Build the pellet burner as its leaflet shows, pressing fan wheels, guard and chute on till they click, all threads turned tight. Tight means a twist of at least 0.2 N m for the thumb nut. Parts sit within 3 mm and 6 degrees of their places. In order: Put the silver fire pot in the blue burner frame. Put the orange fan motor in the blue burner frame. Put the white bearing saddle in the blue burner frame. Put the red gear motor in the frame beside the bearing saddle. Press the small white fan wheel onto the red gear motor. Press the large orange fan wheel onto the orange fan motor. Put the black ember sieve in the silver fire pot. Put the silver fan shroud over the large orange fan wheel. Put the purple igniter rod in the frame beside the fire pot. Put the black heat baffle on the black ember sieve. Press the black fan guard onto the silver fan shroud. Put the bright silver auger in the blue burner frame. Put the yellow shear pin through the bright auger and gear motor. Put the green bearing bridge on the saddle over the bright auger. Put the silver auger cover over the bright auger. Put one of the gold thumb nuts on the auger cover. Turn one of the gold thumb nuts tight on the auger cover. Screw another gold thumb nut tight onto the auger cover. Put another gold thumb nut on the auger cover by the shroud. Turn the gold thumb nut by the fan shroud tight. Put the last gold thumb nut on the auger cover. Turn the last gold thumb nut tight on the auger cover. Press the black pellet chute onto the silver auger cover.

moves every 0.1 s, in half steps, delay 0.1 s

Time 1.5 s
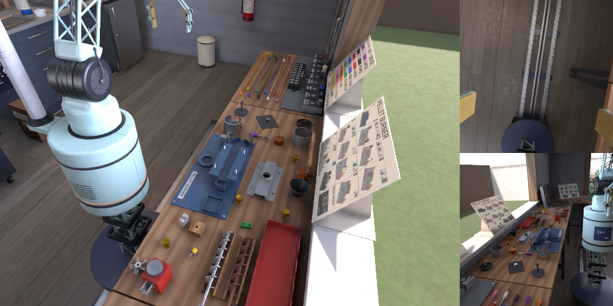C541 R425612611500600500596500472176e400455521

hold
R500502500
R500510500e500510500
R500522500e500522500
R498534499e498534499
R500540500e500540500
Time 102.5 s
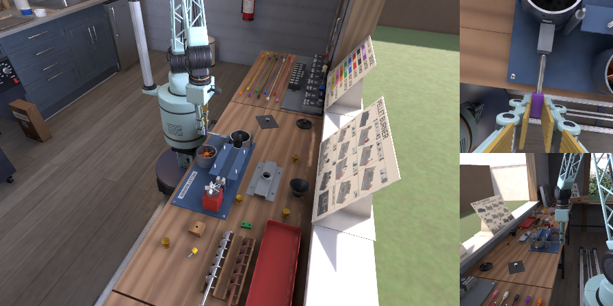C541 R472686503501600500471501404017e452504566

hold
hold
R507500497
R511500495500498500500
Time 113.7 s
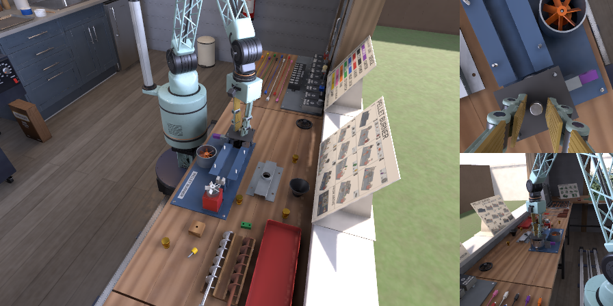C541 R515673490500600500432500574034e470508564

R507460504
R515462510500498500500
R536478522500496500500
R557494536500494500500
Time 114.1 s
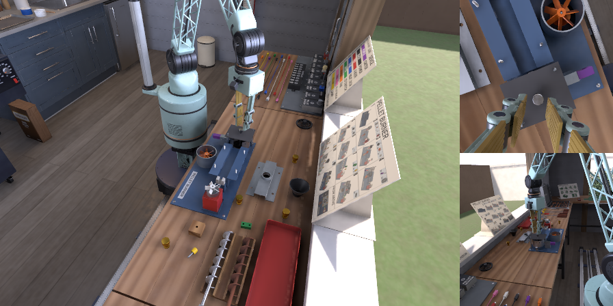C541 R518666491500600500432500573034e468506568

R582510550500494500500
R597522561502492501500
R605528566503490499500
R608530568502490497500
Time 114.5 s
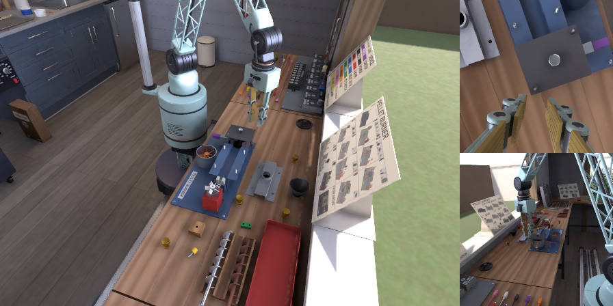C541 R536668502499600500428499569034e476507571

R605530569501492496500
R607530570501490496500
R608532568502490497500
R608532568503490495500
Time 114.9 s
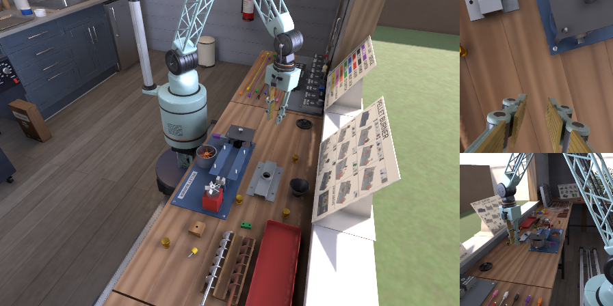C541 R558674516498600499423499564034e490511574

R608532568503492495500
R607530567503492495500
R605530566503490495500
R597528561502490494500
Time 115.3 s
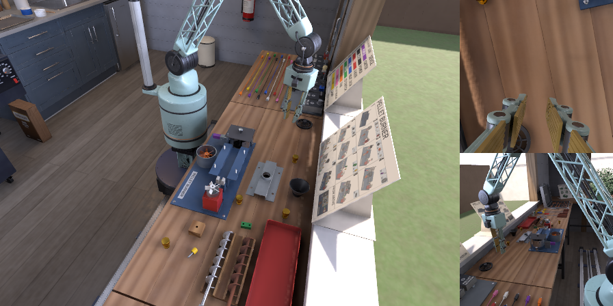C541 R581681530498600499419499559034e505517577

R584524554502492494500
R572522544502494494500
R555520533503496495500
R538518523
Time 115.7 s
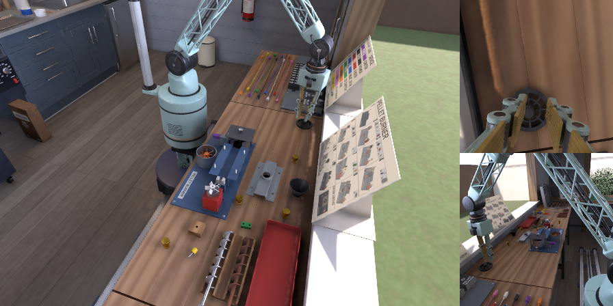C541 R597685540498600499416499555034e517523580

R521514512502498497500
R509506504
hold
hold
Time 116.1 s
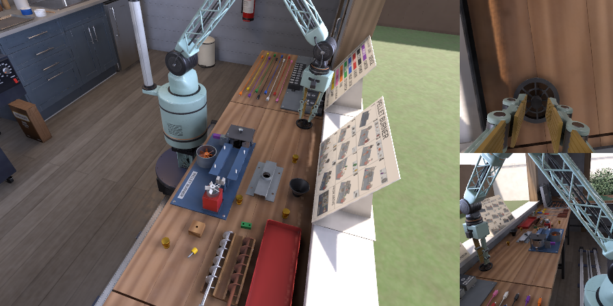C541 R601688543499600500416499554034e522526581

hold
R498514499
R497528501
R500534500
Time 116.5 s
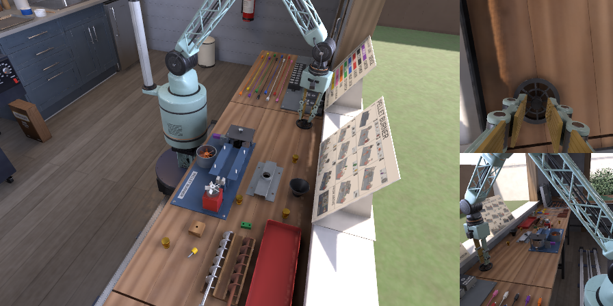C541 R601689543500600500416500554034e522526581

R500526500
R500514500
hold
hold
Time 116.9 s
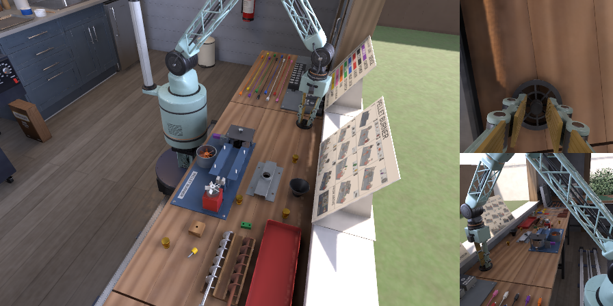C541 R601694543500600500416500554034e524528579

hold
R500500500500500500466
hold
hold
hold
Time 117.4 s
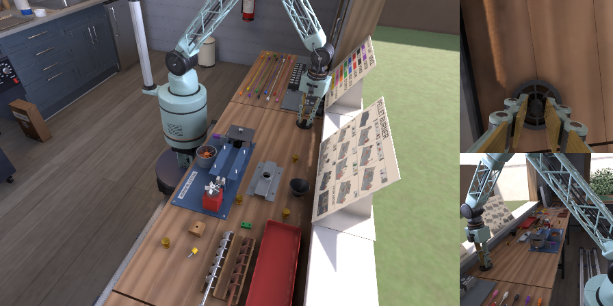C541 R601694543500600500416500554023e524528579

hold
hold
R500498500
R495484497
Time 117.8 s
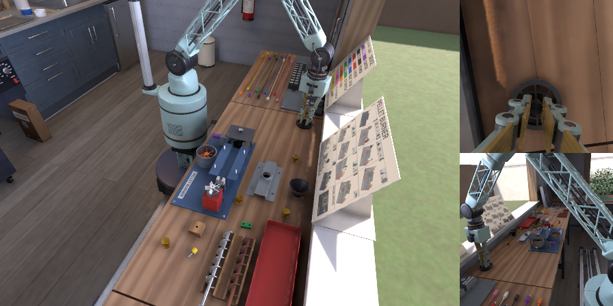C541 R601694543500600500416500554018e524528579

R485470490
R462462477
R443464464
R422462447
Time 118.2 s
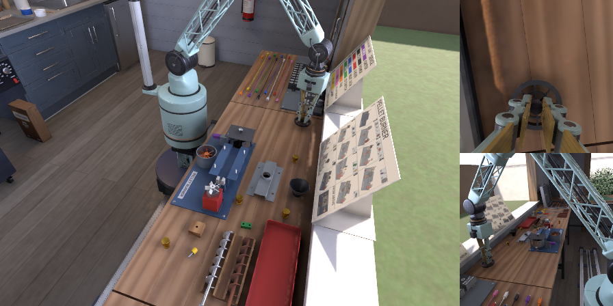C541 R596688539500600500416500554018e520525579

R406458439
R399456432
R396456432
R396458432
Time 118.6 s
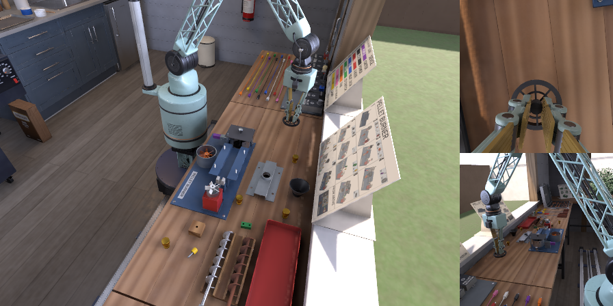C541 R576679527502600501416501554018e504517576

R398458433
R396456432
R396456432
R397456431
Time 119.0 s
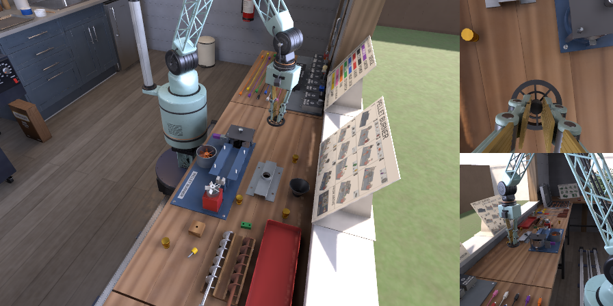C541 R555670513502600501416501554018e488510574

R397460431
R395468431
R396476429498498503500
R394486428
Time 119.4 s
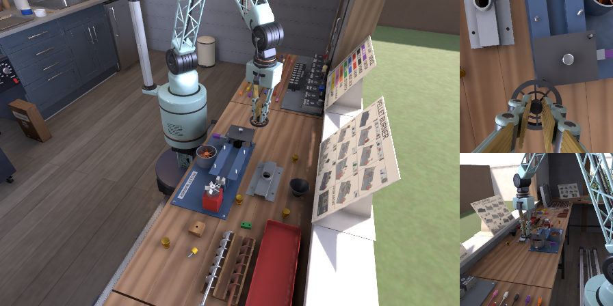C541 R533663499502600501416501554018e475506572

R390494428
R391502429
R390506428
R394514428
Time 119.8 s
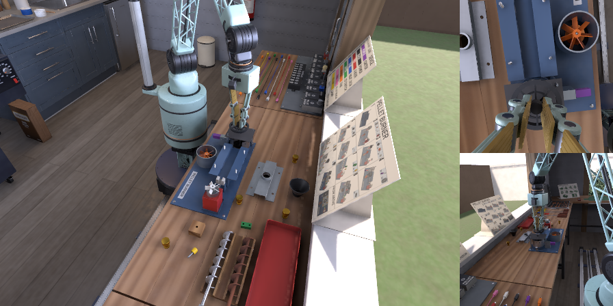C541 R510661485503600501415502553018e464506568

R397524431
R407538437
R419546445
R435550456
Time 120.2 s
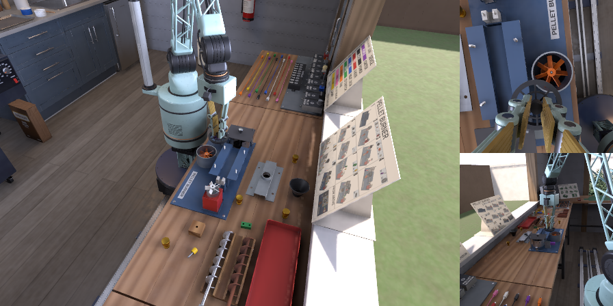C541 R490667472503600502415502553018e457508559

R449544465
R467538478497500505500
R483530486
R494518494
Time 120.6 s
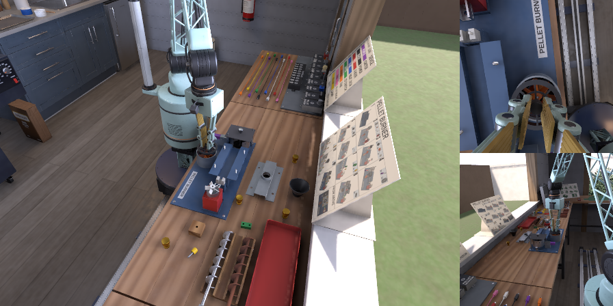C541 R480676466501600501415501553018e454512550

hold
R500502500
hold
hold
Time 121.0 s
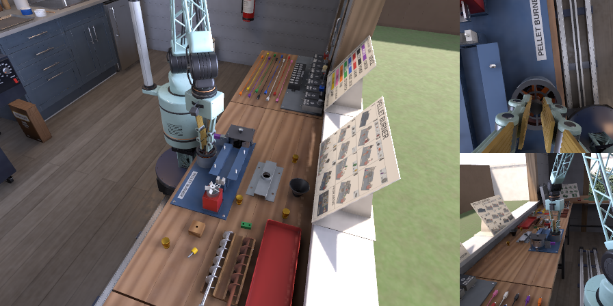C541 R480677465500600500415500553018e455513548

hold
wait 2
R500504500
R500508500
hold
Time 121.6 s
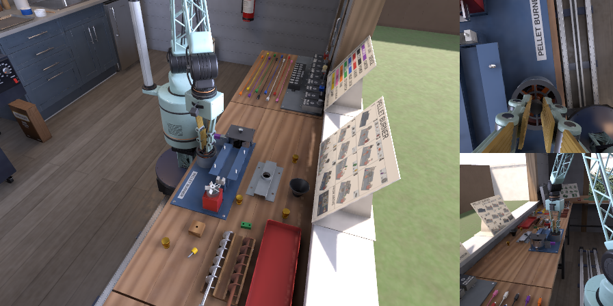C541 R480678465500600500415500553018e455513548

hold
hold
hold
R500506500
R500510500
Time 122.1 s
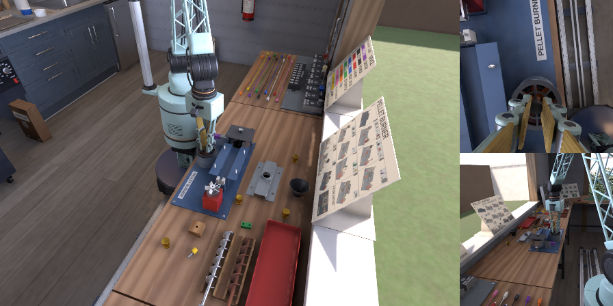C541 R480679465500600500415500553018e455513548

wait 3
R500508500
R500512500
R500518500
R500522500
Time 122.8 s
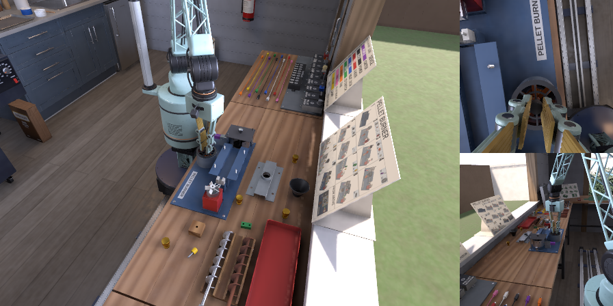C541 R480680465500600500415500553018e456513547

R500524500
R500522500
R500514500
R500508500
R500502500
R500496500
hold
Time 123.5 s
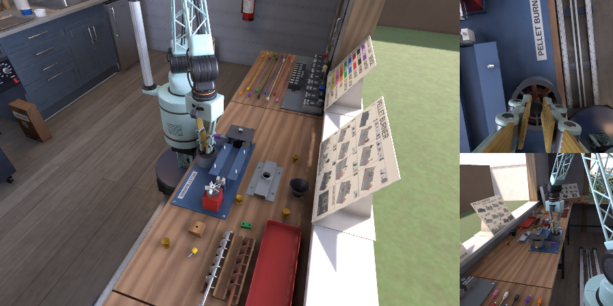C541 R480680465500600500415500553018e456513547

hold
R500500500
R500502500
R500504500
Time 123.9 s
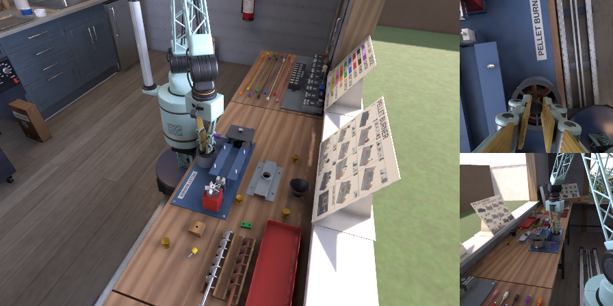C541 R480680465500600500415500553018e455513547

hold
hold
R500502500500500500530
hold
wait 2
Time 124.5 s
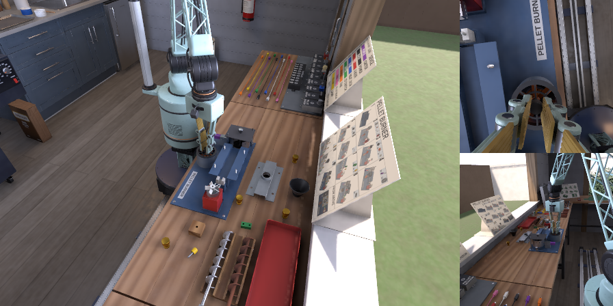C541 R480680465500600500415500553018e456513547

hold
hold
hold
hold
R500486500
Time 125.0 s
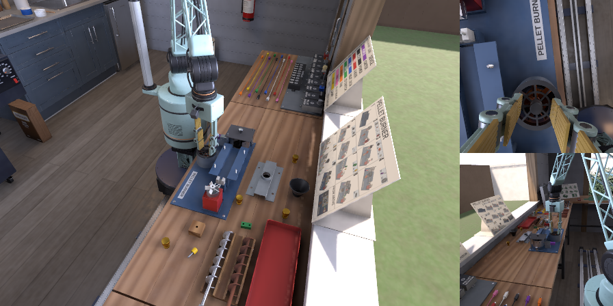C541 R480680465500600500415500553048e456513547

R500466500
R499448502
R498442499
R498454499
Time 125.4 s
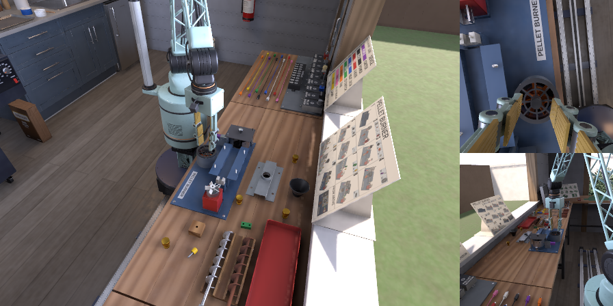C541 R479672465500600500415500553048e454511551

R500476500
hold
hold
hold
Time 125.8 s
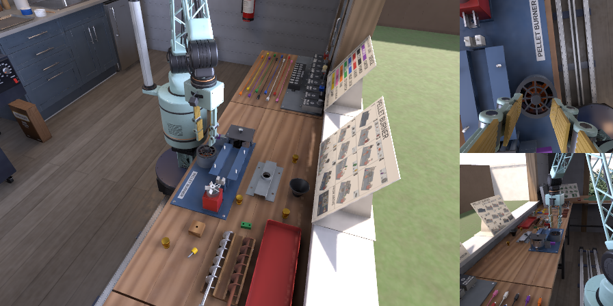C541 R479668465500600500415500553048e453509554

B496500500
B486500500
B472500500
R499502497 B458500500
B448500500
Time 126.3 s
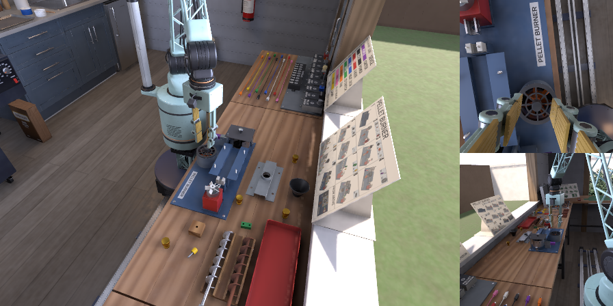C541 R478668460500600500415500553048e452509549

B444500500
B444500500
B450500500
B459500500
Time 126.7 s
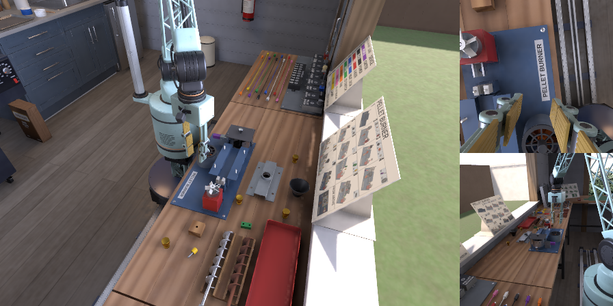C541 R471668439500600500415500553048e445510527

B471500500
B486500500
hold
hold
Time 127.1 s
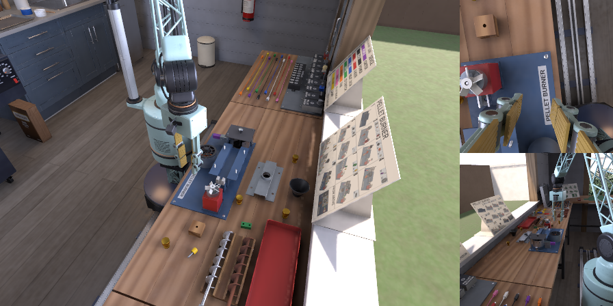C541 R467668426500600501415500553048e441510514

hold
hold
hold
R503488492
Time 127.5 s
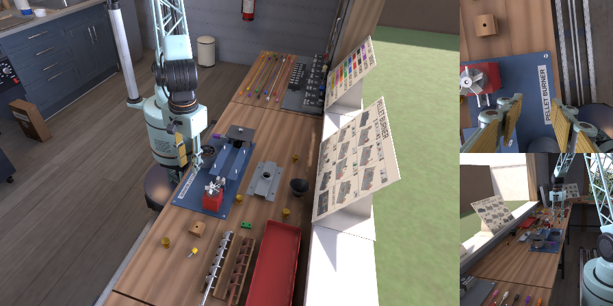C541 R468668427500600500415500553048e442510515

R508478481500498500500
R517480456500496500500
R525492430500494500500
R536502404500492500500
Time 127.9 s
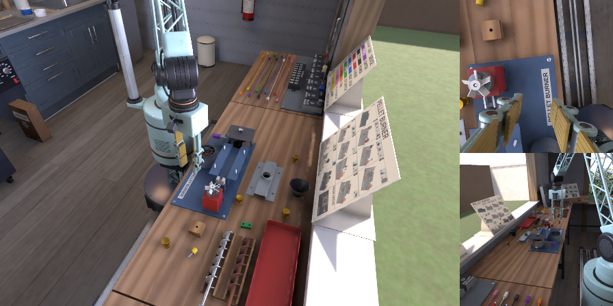C541 R469664422500600500415500552048e442510514

R543504387500490500500
R547514380498490499500
R547524377498490499500
R547534380497490498500
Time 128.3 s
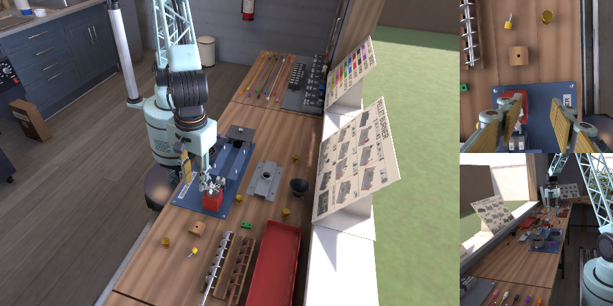C541 R477665400499600502411499546048e448521496

R549540378494490498500
R547544380494490498500
R546544382494490498500
R542542388494490498500
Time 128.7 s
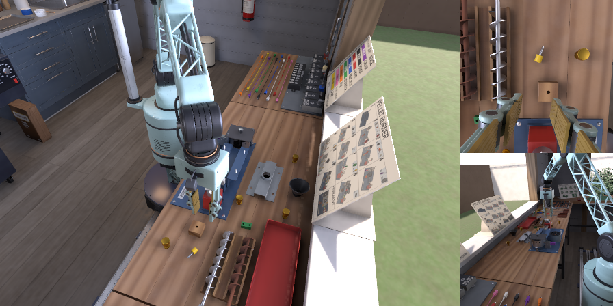C541 R486672375499600503408498540048e455539476

R540538399492492497500
R534532414492492497500
R528528430495494497500
R520524449495496497500
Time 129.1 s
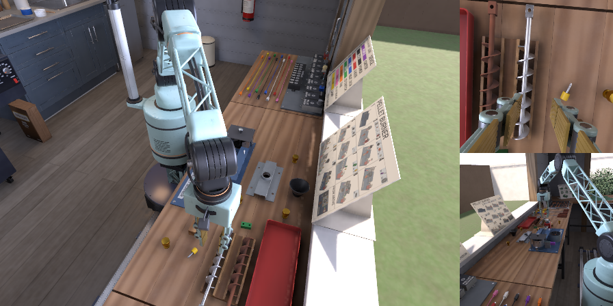C541 R494680354499600502406498534048e461558460

R512522465
R507512483494498498500
hold
hold
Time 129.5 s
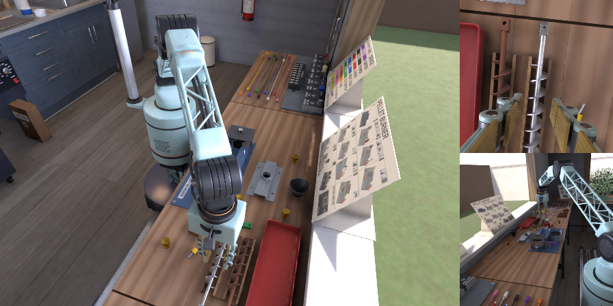C541 R497684346500600501405499532048e463567454

hold
R500518500
R498534499500498500500
R498542499
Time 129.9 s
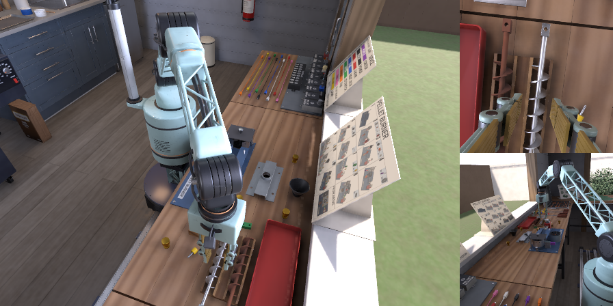C541 R497685347500600500405500532048e463566454

R500534500
R500518500
R500506500
R500498500
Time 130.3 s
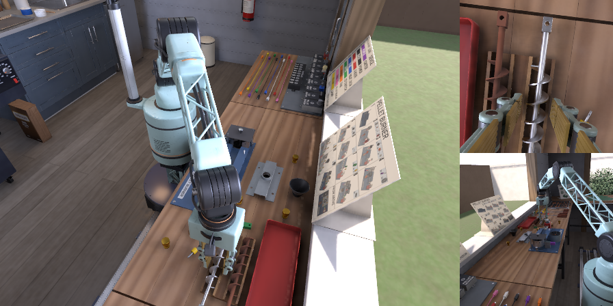C541 R497692346500600500405500531048e463569453

hold
hold
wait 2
R501500503
hold
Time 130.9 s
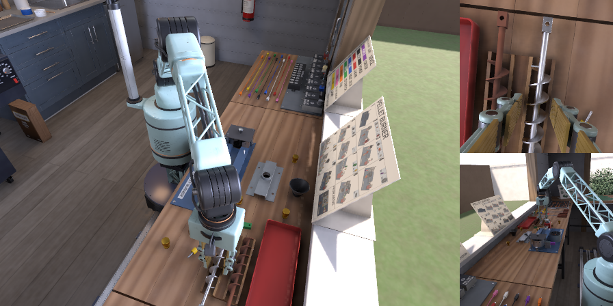C541 R497692346500600500405500531048e463568453

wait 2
R500500500500500500460
R500500500500500500460
R500500500500500500460
R500500500500500500460
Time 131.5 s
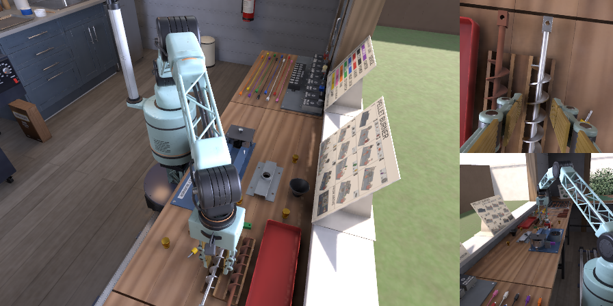C541 R497692347500600500405500531046e463568453

R500500500500500500466
hold
R500498500
R499482504
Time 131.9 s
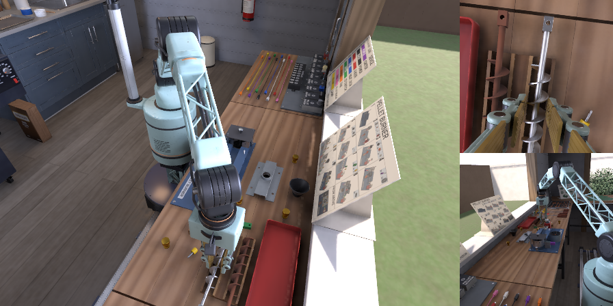C541 R497692347500600500405500531033e463568453

R499464512
R501450534
R504448558
R506444588
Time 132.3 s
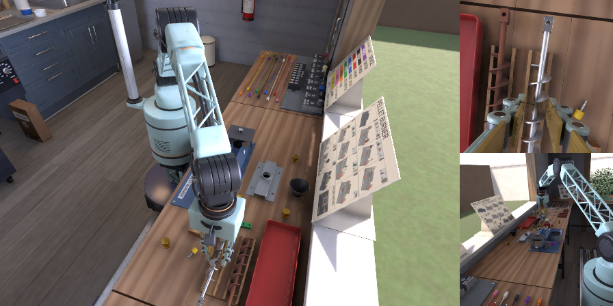C541 R497685351500600499405500531033e462563457

R504440609
R505440622
R506438623
R505440622
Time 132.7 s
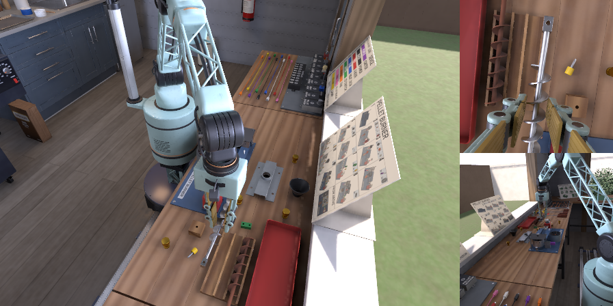C541 R498673374501600497405501531033e461542475

R505442622
R505452624
R506466630
R507480633506498502500
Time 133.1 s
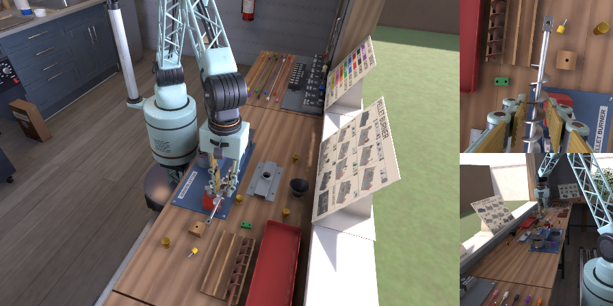C541 R500663400500600497405501531033e459524495

R507490633
R506498630
R505504624
R505508610
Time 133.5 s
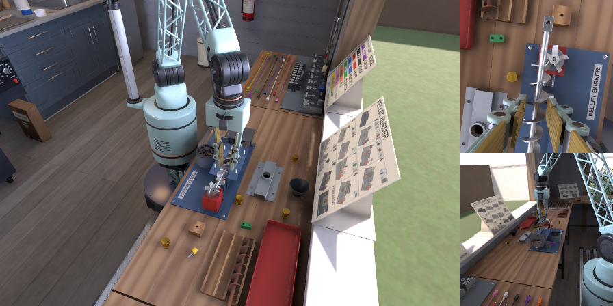C541 R501662427500600497405501530033e456513515

R505510595
R503516570
R502524550
R502544526
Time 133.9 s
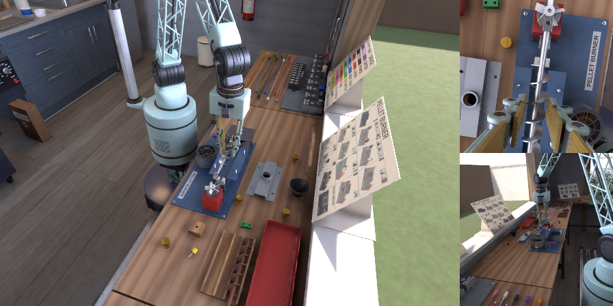C541 R502665445500600498405500530033e455507527

R500556510
R502552501
R500536500
R500516500
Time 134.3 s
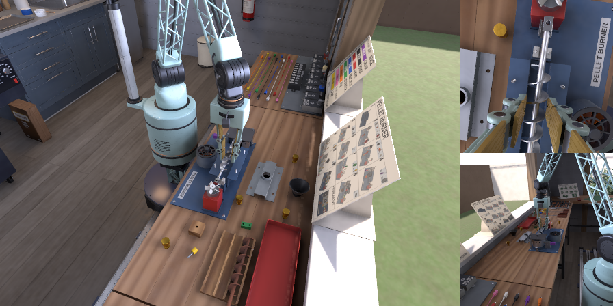C541 R503676448499600500405499530033e458510522

hold
hold
hold
R500502500
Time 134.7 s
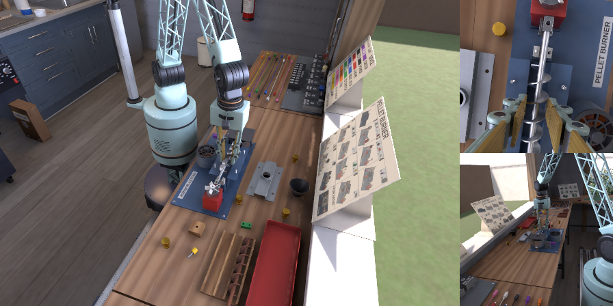C541 R503677448500600500405500530033e459510521

R500504500
R500506500
R500506500
R500506500
